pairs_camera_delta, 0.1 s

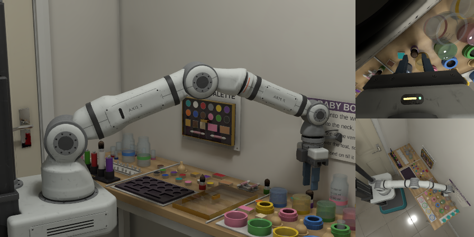R 408 201 1625, 0 98 21, 28 20 -94, 36. Base. Camera 613, 0 -98 -21

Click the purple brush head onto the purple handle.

position x=+1 y=+18 z=+5
